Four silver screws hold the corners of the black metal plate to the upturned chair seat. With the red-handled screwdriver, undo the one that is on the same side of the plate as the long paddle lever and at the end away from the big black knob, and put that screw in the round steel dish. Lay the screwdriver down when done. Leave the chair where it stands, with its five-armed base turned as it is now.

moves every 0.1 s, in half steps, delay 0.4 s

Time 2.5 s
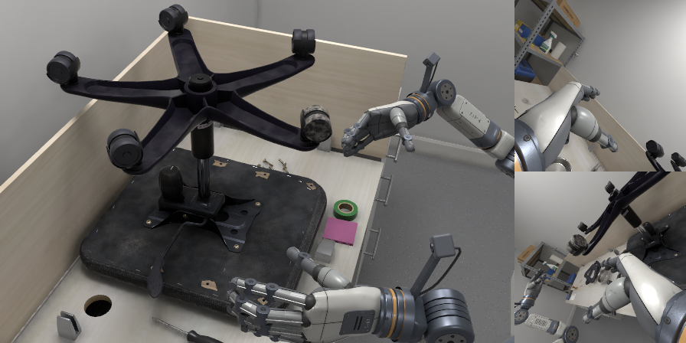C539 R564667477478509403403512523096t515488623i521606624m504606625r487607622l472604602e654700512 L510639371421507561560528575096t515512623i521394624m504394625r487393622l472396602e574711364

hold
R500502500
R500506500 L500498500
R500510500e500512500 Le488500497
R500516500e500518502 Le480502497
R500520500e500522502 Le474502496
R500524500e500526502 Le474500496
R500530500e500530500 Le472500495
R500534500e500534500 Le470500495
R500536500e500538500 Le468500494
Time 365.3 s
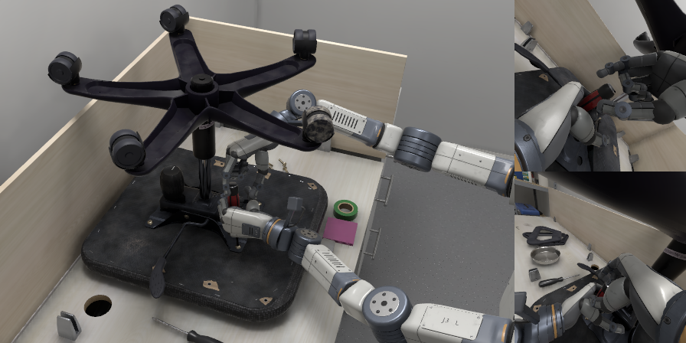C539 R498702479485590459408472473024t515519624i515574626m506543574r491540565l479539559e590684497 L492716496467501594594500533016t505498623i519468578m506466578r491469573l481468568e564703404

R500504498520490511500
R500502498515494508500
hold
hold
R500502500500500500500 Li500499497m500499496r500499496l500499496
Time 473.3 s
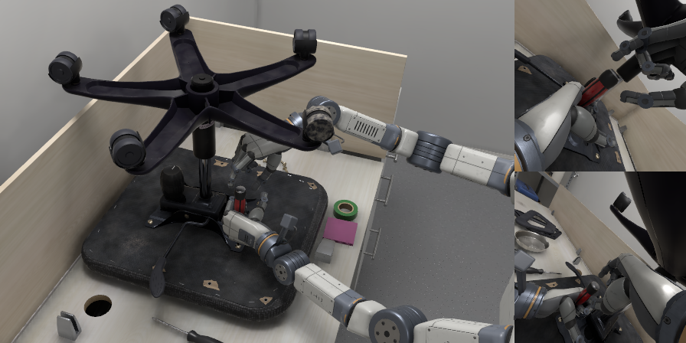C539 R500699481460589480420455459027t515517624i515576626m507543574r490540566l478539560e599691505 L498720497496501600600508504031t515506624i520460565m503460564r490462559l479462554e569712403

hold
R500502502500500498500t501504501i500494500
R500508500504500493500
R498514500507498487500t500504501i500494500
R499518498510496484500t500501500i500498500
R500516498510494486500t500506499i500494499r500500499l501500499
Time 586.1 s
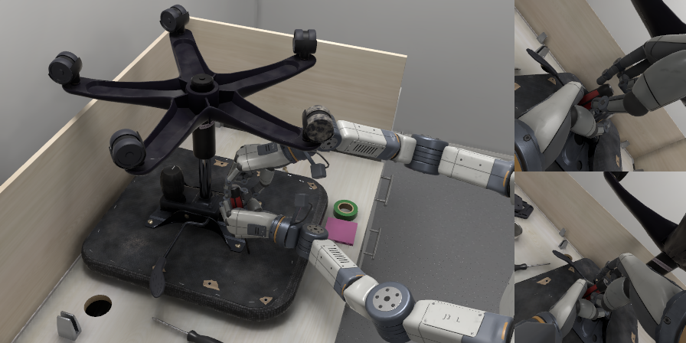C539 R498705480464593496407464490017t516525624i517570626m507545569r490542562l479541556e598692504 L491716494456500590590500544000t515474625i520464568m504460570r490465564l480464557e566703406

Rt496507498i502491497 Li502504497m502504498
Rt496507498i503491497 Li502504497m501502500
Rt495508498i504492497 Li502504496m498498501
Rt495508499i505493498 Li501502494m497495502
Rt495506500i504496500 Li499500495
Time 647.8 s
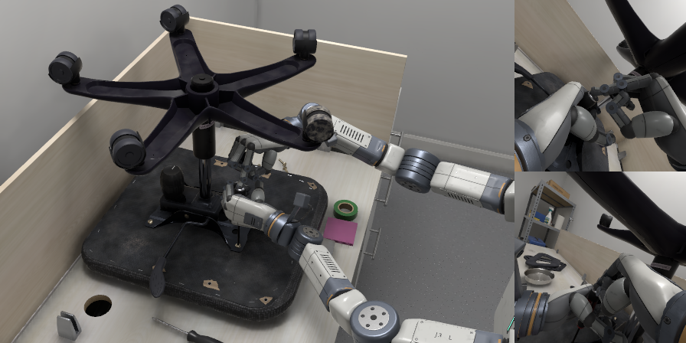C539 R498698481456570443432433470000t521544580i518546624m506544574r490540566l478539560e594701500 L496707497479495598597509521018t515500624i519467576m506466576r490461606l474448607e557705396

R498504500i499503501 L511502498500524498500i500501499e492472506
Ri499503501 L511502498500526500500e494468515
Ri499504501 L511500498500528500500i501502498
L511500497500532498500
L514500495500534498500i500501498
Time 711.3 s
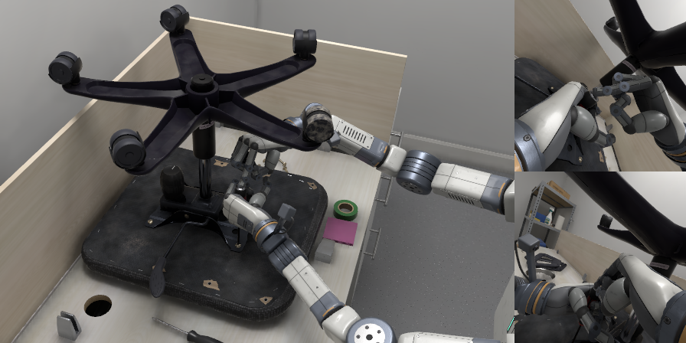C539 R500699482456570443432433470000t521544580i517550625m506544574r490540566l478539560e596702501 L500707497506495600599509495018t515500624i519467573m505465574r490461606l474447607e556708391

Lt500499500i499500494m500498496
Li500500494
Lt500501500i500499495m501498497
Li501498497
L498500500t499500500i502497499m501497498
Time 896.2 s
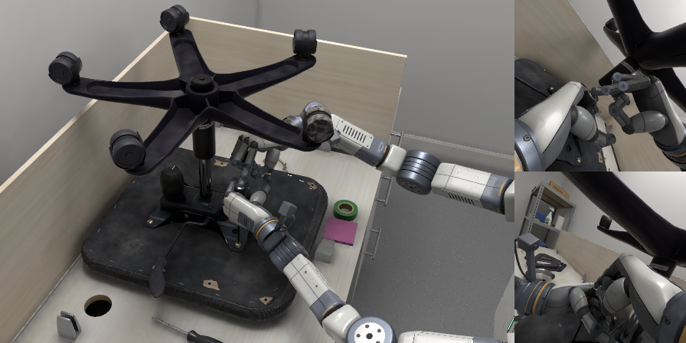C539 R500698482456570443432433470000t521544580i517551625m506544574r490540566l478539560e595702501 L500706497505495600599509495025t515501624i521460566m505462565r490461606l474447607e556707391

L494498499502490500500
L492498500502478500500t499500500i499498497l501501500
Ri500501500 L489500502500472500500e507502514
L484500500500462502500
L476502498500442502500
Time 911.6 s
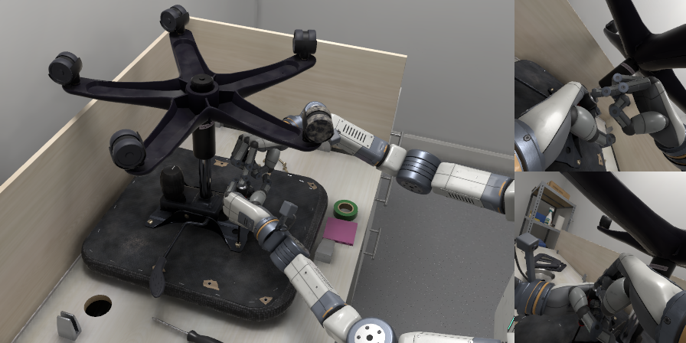C539 R500698482456570443432433470000t521544580i517550625m506544574r490540566l478539560e595702501 L500705497504495600599509496018t515500624i521468572m504464574r490461606l474448607e557708391

Lm501500495
Li500500498m500499495
Lt500501500m500499495
Li500499499m500499494
Lm501499494
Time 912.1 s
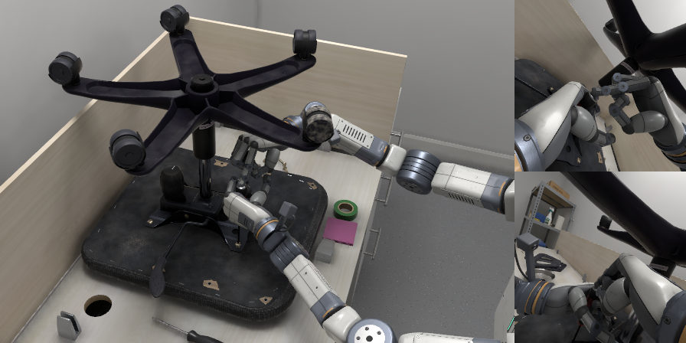C539 R500698482456570443432433470000t521544580i517551625m506544574r490540566l478539560e595702501 L500706497505495600599509496021t515500625i519463573m505465570r490461606l474448607e556708391

hold
Lt500499500
Lt500502499m500498497
Ri499503500
hold
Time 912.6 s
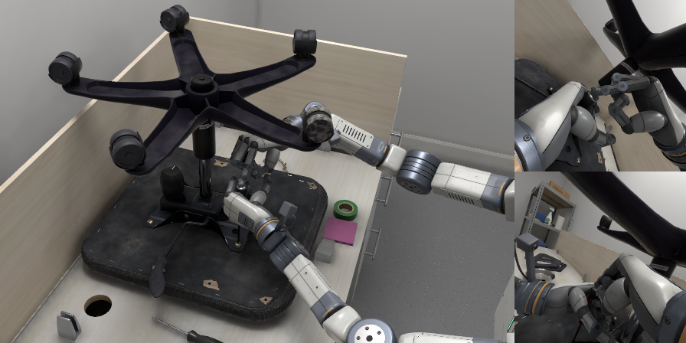C539 R500698482456570443432433470000t521544580i517551625m506544574r490540566l478539560e595702501 L500705497505494600599509496022t515501625i519462572m506465567r490461606l474448607e556708391

hold
Ri499502500 L494500501500488500500
L487500501500476500500
L485502503498472500500
L482502500498460500500t500497501m500496499
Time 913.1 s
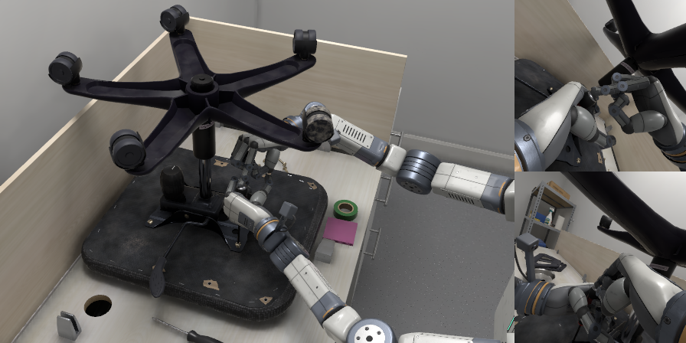C539 R500698482456570443432433470000t521544580i517551625m506544574r490540566l478539560e595702501 L500705497505494600599509496024t515503624i519462572m506465567r490461606l474448607e556708391

Ri500501500 L474502498500438500500m500496501
L472504495498434500500t500501500m499495501
L479504493498446500500t500502500
L483504494500454498500t500499500
L489504495500466500500m500498496
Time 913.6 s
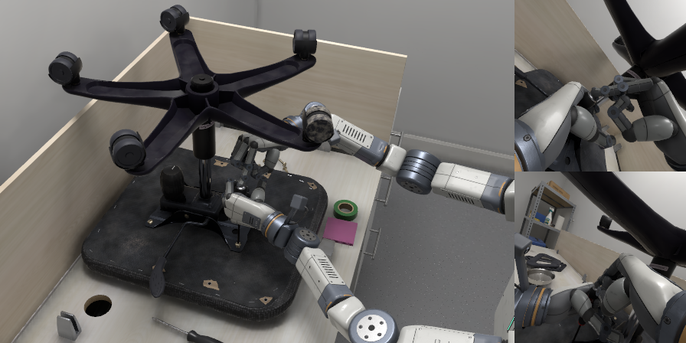C539 R500698482456570443432433470000t521544580i517551625m506544574r490540566l478539560e595702501 L496705497477494597597509524023t515502624i519462572m506464567r490461606l474448607e558707395

L497502497500484500500m501499494
Ri499503500 Lt500502500m501500493
Ri499504501 L498502500t500502500m501500493
Lt500499500m501500493
Ri499505501 Lt500498500
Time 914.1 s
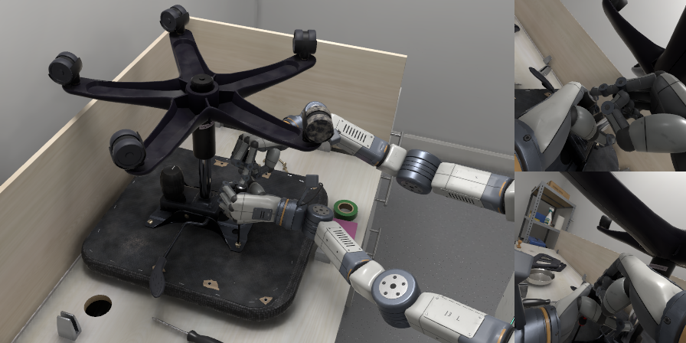C539 R500698482456570443432433470000t521544580i517549625m506544574r490540566l478539560e595702501 L490706495439495579578510562023t515500624i519462572m505461568r490461606l474448607e570704415

Ri499505501
Lt500502500m499498497
Ri499506501 Lt500502500m499497499
Lt500500499i501503501m500501505
Lt500499500m501500506
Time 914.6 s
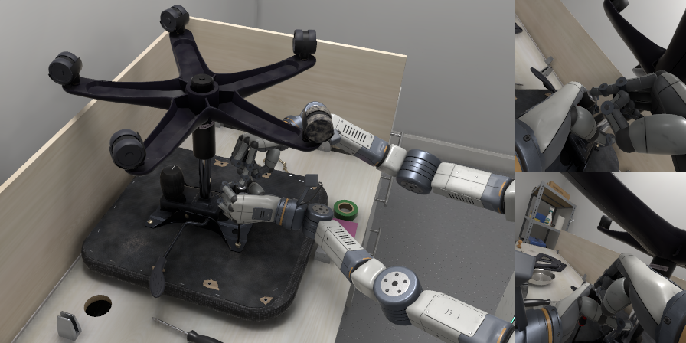C539 R500698482456570443432433470000t521544580i517549625m506544574r490540566l478539560e595702501 L489706494438495579578509562022t515500624i519462572m506464565r490461606l474448607e571704416

Li501503501m502500506
Lt500501500i500502501m502501505
Li500501501m500502503
Lt500499500m499502502
Lt500499500m498500500
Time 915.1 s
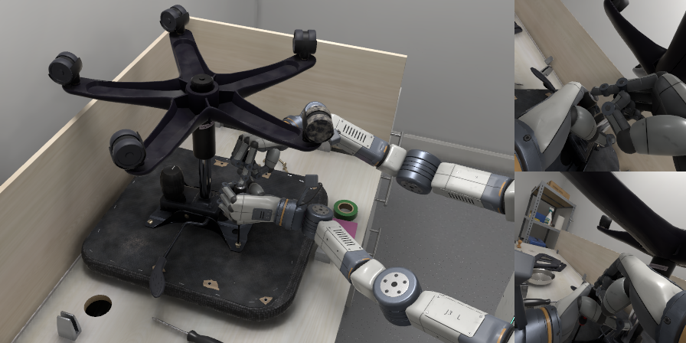C539 R500698482456570443432433470000t521544580i517551625m506544574r490540566l478539560e595702501 L489706494438495579578509562021t515500624i520465573m507464571r490461606l474448607e570704416

Ri499503500
hold
Lt500501500
Lt500501500
Lt500499500
Ri499503500 Lt500499500
L503500503500508500500
L509498506500526500500
L513498505500540500500t500501500
Ri499502500 L519498507500556500500e450508412
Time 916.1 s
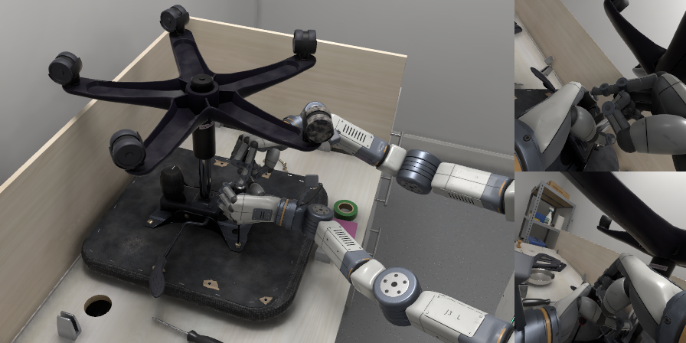C539 R500698482456570443432433470000t521544580i517551625m506544574r490540566l478539560e595702501 L489706494438495579578509562019t515500624i520466574m505465574r490461606l474448607e570704416

L525498506500568500500t500501500e454498417
L522500501500556500500t500499500e472498440
L516502500500538500500t500499500e488502466
L512502501500528500500e494502482
Ri499503500 L509500498500526500500t500501500i500500501e495502486
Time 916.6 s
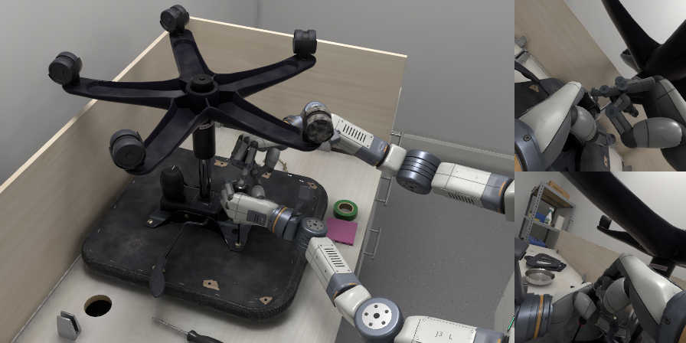C539 R500698482456570443432433470000t521544580i517550625m506544574r490540566l478539560e595702501 L494705497469495595595509531020t515500624i520466574m505465574r490461606l474448607e561707402

L506502499500520500500t500501500e498500493
L504504501498510500500t499500500
Lt500499500
Ri499504500
Li500500499
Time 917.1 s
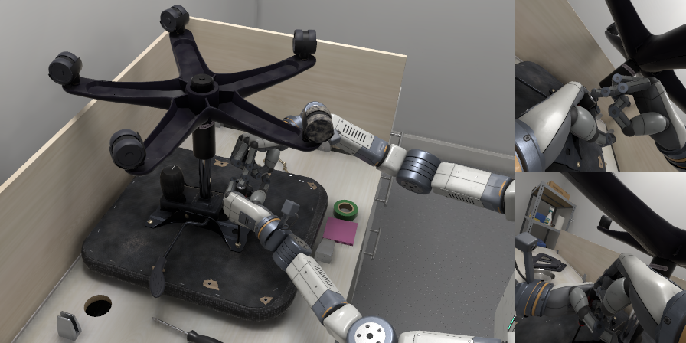C539 R500698482456570443432433470000t521544580i517549625m506544574r490540566l478539560e595702501 L500705497502494600600509498019t515500624i520466574m505465574r490461606l474448607e557707392

L498500500t500501500i500499496m500500495
Lt500501500i499500495
Li499500495m500499495
Ri499504500 Li499499495m500498496
Lt500499500i500498497m500498496
Lt500499500i501497499
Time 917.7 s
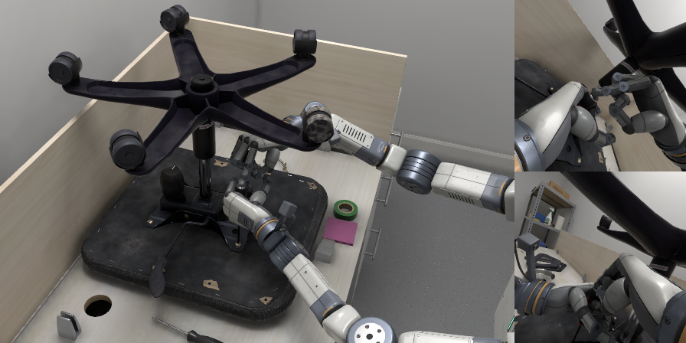C539 R500698482456570443432433470000t521544580i517550625m506544574r490540566l478539560e595702501 L500706497505495600599509496020t515500625i520465571m505465570r490461606l474448607e556707391

Lt500501500i502496500m500498497
Lt500501500i502496501m500497498
Lt500500499i502496501
Lt500499500i501497500m500497499
Li500498497m500497498
Li499499495
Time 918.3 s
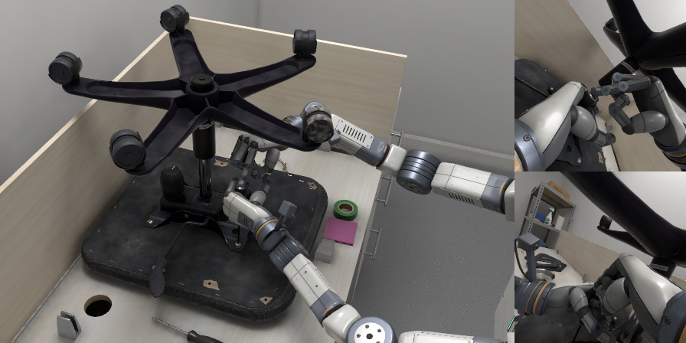C539 R500698482456570443432433470000t521544580i517551625m506544574r490540566l478539560e595702501 L500706497505495600600509496022t515500625i520462568m505463566r490461606l474448607e556707391

Lt500501500i498500494m500498497
L498498500502496500500t500500499i498499494m500498497
Ri500501500 L494498501502486500500i498499494m500498497e507510506
L490500500500478500500t500503500
L489502502498474500500t500501500i500498497m500497498
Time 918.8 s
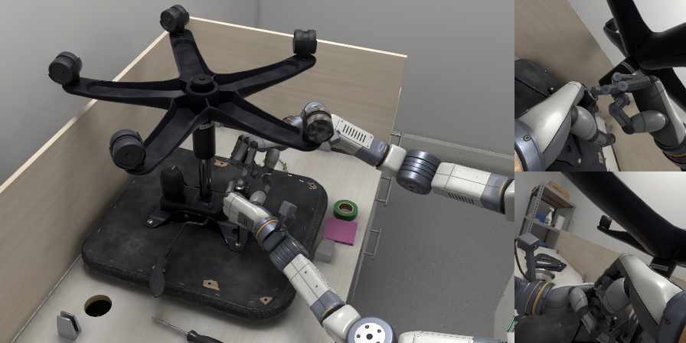C539 R500698482456570443432433470000t521544580i517552626m506544574r490540566l478539560e595702501 L500706497505495600599509496024t515500625i521460567m505461566r490461606l474448607e556707391

L484500500500462502500
L474502498500440502500
Ri499501500 L472502495500434500500
R500504500 L479504493498444500500i502496501m500497500
L483504492500456500500t500499500i503495501m500496500
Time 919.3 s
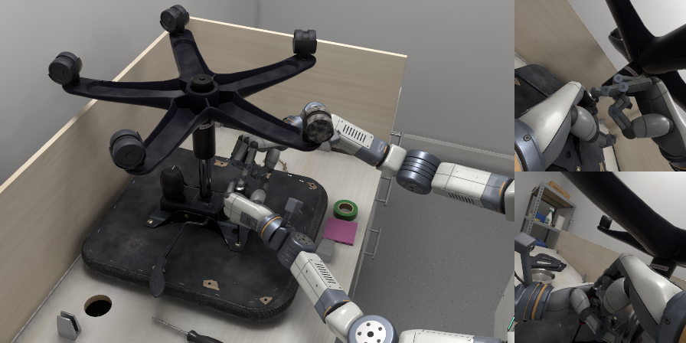C539 R500698482456570443432433470000t521544580i517551625m506544574r490540566l478539560e595702501 L498706497491495599599509510025t515502624i519461563m505462564r490461606l474448607e557707393

L487502493500468500500i503495502m500496501
R500502500 Lm500496500
L498500500502496500500t500501500i501497498m500497498
R498504500 Li499499495m500498496
R500504500
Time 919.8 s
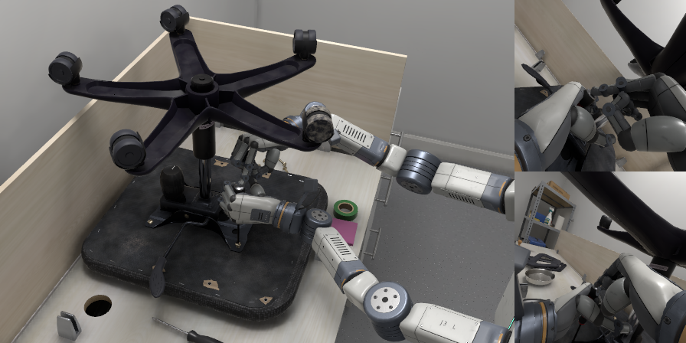C539 R500698482456570443432433470000t521544580i517550625m506544574r490540566l478539560e595702501 L490706495442495581580509559025t515500624i521459566m506460566r490461606l474448607e569705414

R500502500
Lt500499500i499500497m500500498
Lt500501500i500502502m500501504
Li500502503m500500506
Ri499503500 Lt500499500i501501504m500499507
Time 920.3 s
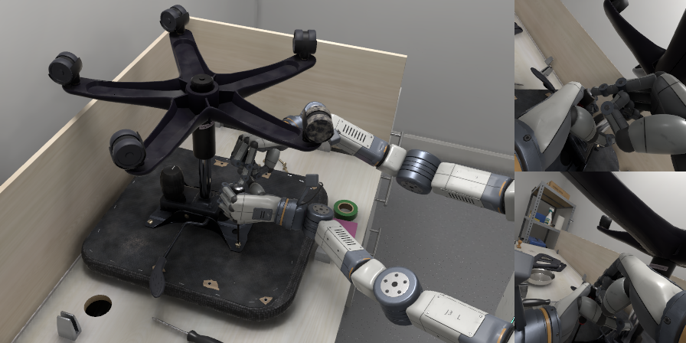C539 R500698482456570443432433470000t521544580i517550625m506544574r490540566l478539560e595702501 L489706494438495578578509562027t515501624i521458565m506460565r490461606l474448607e571704416

Li500501504m500499507
Li500501504m500500506
Lt500502500i500502503m500502503
Lt500502500i499503502m500504500
Lt500500501i499503500m500503498
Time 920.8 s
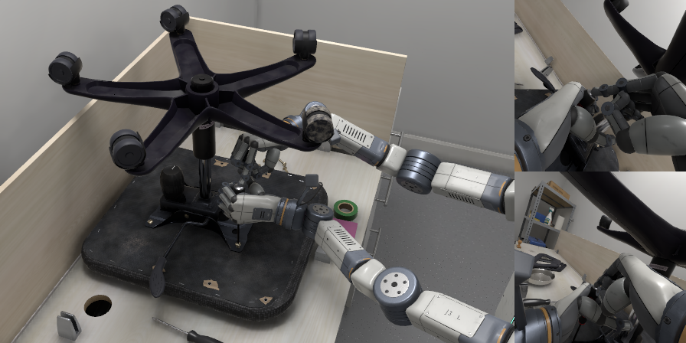C539 R500698482456570443432433470000t521544580i517550625m506544574r490540566l478539560e595702501 L489706494438495579578509562026t515502624i521461568m506461571r490461606l474448607e571704416

Ri499504500 Lt500498500i498504500
R499504498 Li499503499
Li500501499
Lt500502500i501498499
Lt500501500i502496500
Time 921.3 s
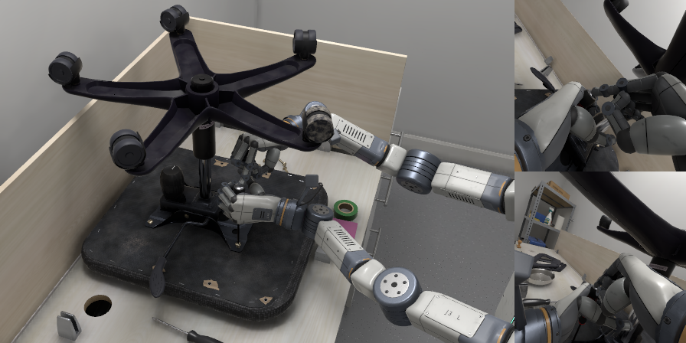C539 R500698482456570443432433470000t521544580i517550625m506544574r490540566l478539560e595702501 L489706494438495579578509562022t515501625i520464573m506464575r490461606l474448607e571704416

Ri499504501 L501502502500502500500i502495501
L505500505500516500500t500499500i501495501
Ri499504501 L511498507500532500500i500497501
Ri499504501 L516498504500548500500i499501500e445512414
Ri499503500 L525498506500564502500t500501500i499503500
L526500504500564500500i499505499
Ri500501500 L520500503500546500500t500499500i499505498
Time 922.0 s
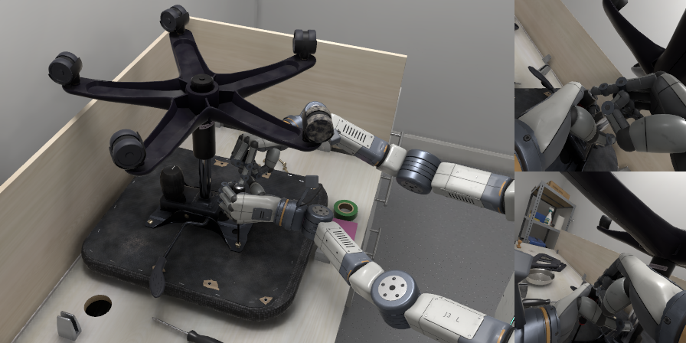C539 R500698482456570443432433470000t521544580i517551626m506544574r490540566l478539560e595702501 L490706495445495584583509555023t515500624i522460573m506464574r490461606l474448607e566707409

L516500502500532500500t500499500i499505498
L512502501500526500500i499503498e496502485
Ri499505501 L510502500500524500500t500502500i500500499e497500489
R498504500 L506502501500516500500t500502500i501497500
Ri499506501 Lt500499500i502495502
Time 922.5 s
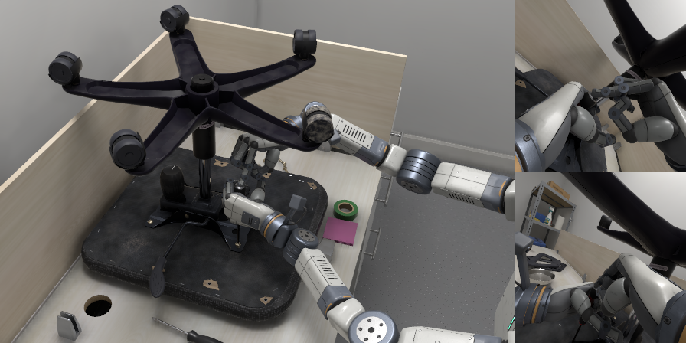C539 R500698482456570443432433470000t521544580i517550625m506544574r490540566l478539560e595702501 L497705497487494599599509513021t515501624i520465572m506464574r490461606l474448607e557707394

Lt500499500i502495502
Lt500499500i501495501
Ri499505501 L500500500500500500500i500497500
Lt500501500i498500495m500500494
Li498501493
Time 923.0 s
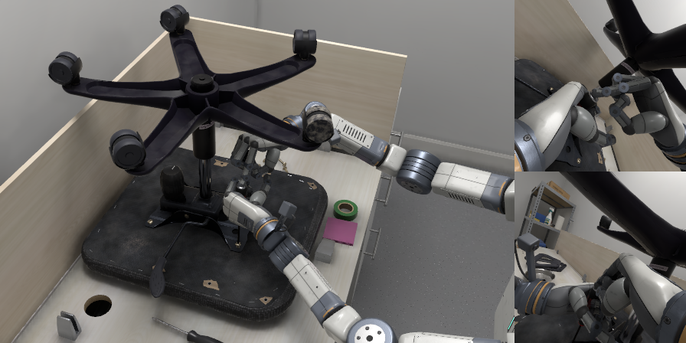C539 R500698482456570443432433470000t521544580i517549625m506544574r490540566l478539560e595702501 L500705497505495600599509496022t515501624i521464572m506464574r490461606l474448607e557708391

Lt500499500i498501493m500500494
Lt500499500i497500493m500499495
Lt500503499i498500493m499499495
Lt500502500
Lt500499500i501500494m499498497
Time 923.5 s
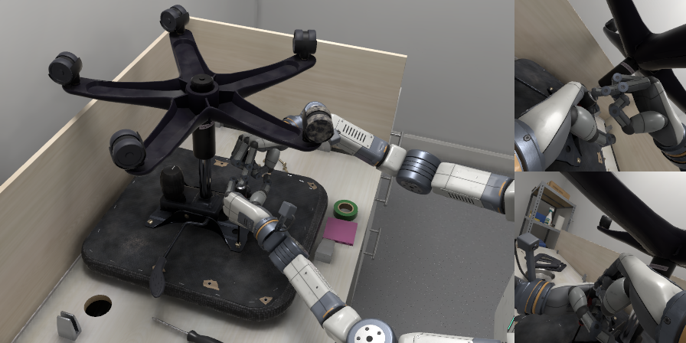C539 R500698482456570443432433470000t521544580i517551625m506544574r490540566l478539560e595702501 L500705497505495600599509495023t515501624i520461570m506464569r490461606l474448607e557708391

Li503500495m500497498
Ri499503500 Lt500498500i503499496m500496499
hold
hold
L494500501502488500500
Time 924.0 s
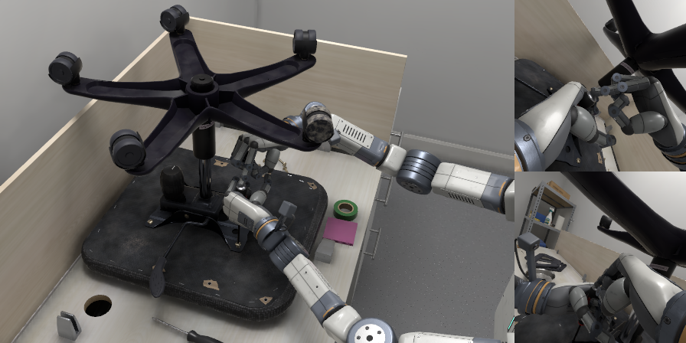C539 R500698482456570443432433470000t521544580i517551625m506544574r490540566l478539560e595702501 L500705497505495600599509496023t515502624i519463567m505464566r490461606l474448607e557708391

L489500502502476500500
L489502502500472500500
L484502500500462500500
L476502498500442498500
Ri499502500 L472504495499434498500
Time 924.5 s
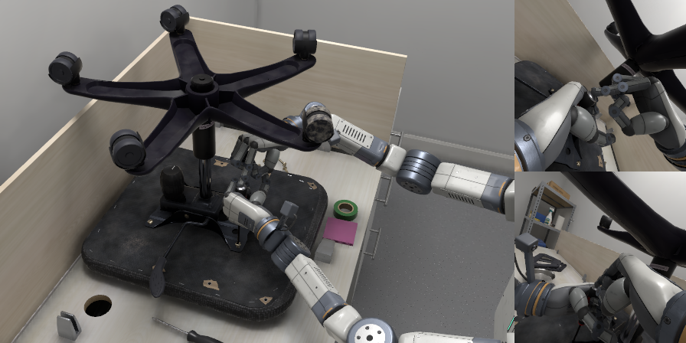C539 R500698482456570443432433470000t521544580i517551625m506544574r490540566l478539560e595702501 L499705497499494600600509501021t515500624i521463566m505463567r490461606l474448607e557708392

L479504495499442498500
R500502500 L483504494500454500500
L487504495502466500500
L495504497502482500500
hold
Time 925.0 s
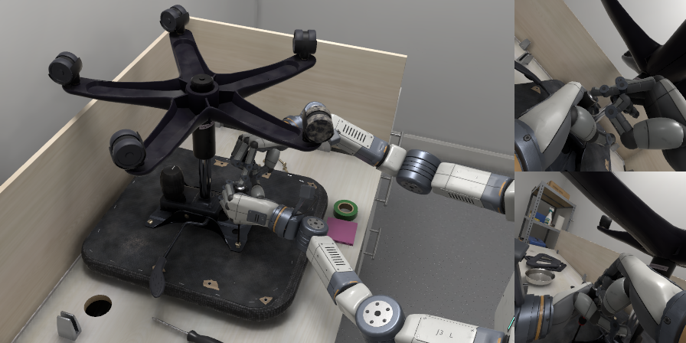C539 R500698482456570443432433470000t521544580i517551625m506544574r490540566l478539560e595702501 L491706495452495587587509549021t515500624i521464566m505463567r490461606l474448607e564707407

Ri499503500
hold
Li500502503m500501506
Lt500501500m500499507
Li500501504m500499508
L500500502t500499500i500501504m500500505
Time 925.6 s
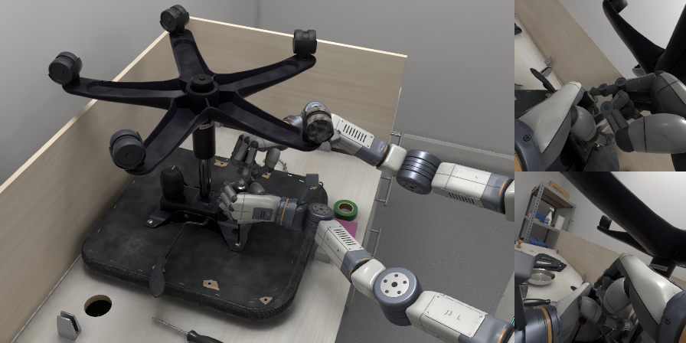C539 R500698482456570443432433470000t521544580i517550625m506544574r490540566l478539560e595702501 L489706494438495579578510562022t515500624i521464566m505463567r490461606l474448607e571704416

Lt500499500m500503502
Li499502503m500503499
Li499501503
Ri499504501 Lt500501500i499500502
hold
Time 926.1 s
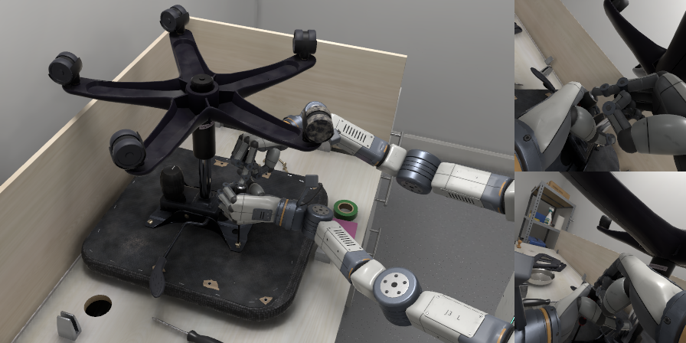C539 R500698482456570443432433470000t521544580i517550625m506544574r490540566l478539560e595702501 L489706494438495579578509562020t515500624i521466571m505463576r490461606l474448607e571704416

Lt499500500
Ri499502500 Lt500499500i500499500
hold
Lm501500500
L501500502500506500500
Ri500502500 L507500506500522500500
L513498505500538500500
L521498505500556500500t500501500e444510408
Ri499503500 L525498506500568500500
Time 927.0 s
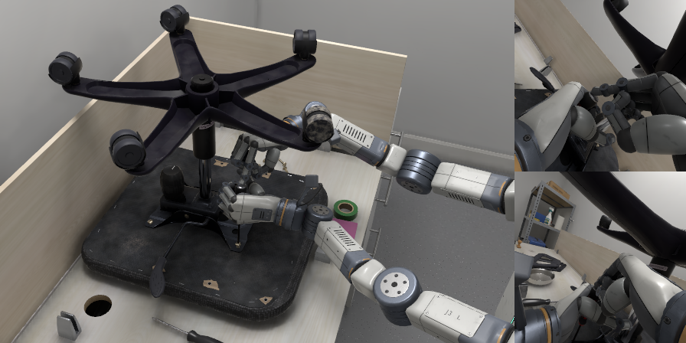C539 R500698482456570443432433470000t521544580i517550625m506544574r490540566l478539560e595702501 L489706495439494579579509561018t515499624i520466574m506465575r490461606l474448607e570705415

L522502503500558500500
L516502500500538500500
Ri499504500 L513502499500528500500
L509500498500526500500e496502483
L506502499498524500500e496498491
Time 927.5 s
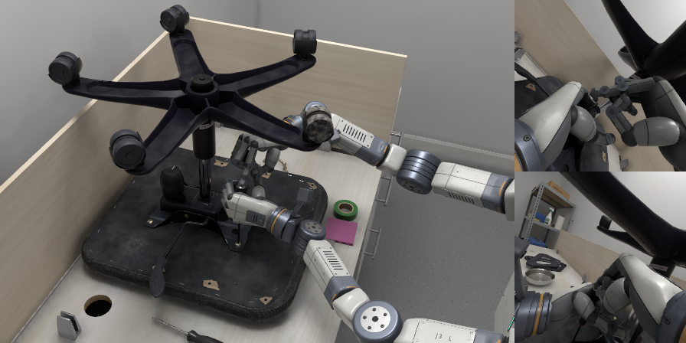C539 R500698482456570443432433470000t521544580i517549625m506544574r490540566l478539560e595702501 L496705497480494598597509521019t515500624i520466574m506465575r490461606l474448607e558707395

L504502501
L500502500500504500500
L500500500
Ri499504500
hold
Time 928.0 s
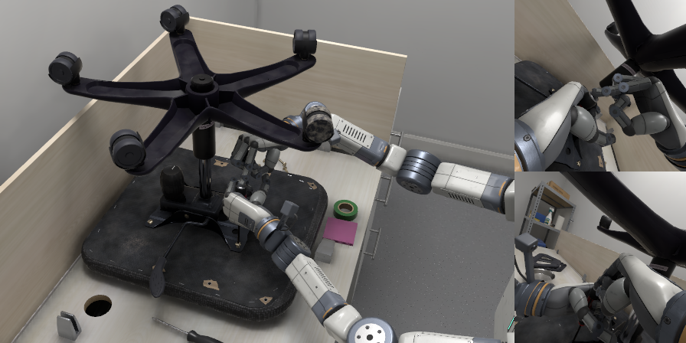C539 R500698482456570443432433470000t521544580i517550625m506544574r490540566l478539560e595702501 L500706497505495600599509496019t515500625i520466574m506465575r490461606l474448607e557708392

L500500500
Li500499496m499500494
hold
Li500498497m500499495
Li500498497m500498497
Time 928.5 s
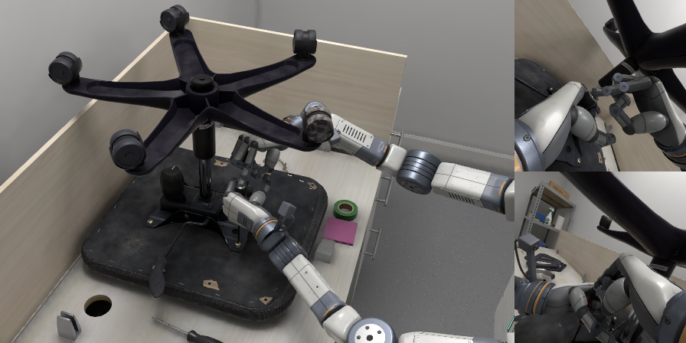C539 R500698482456570443432433470000t521544580i517551625m506544574r490540566l478539560e595702501 L500706497505495600599509495019t515500625i520466574m506465575r490461606l474448607e557708392

Li500498498m500498498
Li499498497m500497497
Li499498497
Ri499502500 Li499498497m500497497
Lt500501500i500498498
Ri500501500 Li501498498m500497498
Lt500499500i502498498m500497498
Lt500499500i503498498
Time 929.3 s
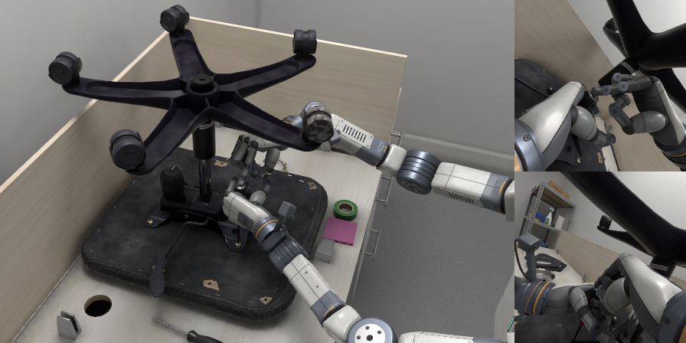C539 R500698482456570443432433470000t521544580i517551626m506544574r490540566l478539560e595702501 L500706497505495600599509495023t515500625i519461566m505462566r490461606l474448607e557708392

Li502498498m500497498
L498498500500494500500t500502500i501498498
Ri500500499 L494498499500484500500i499497498
L492500500500478500500t499500500i498497498
L487500501500474500500
L482500500500460500500
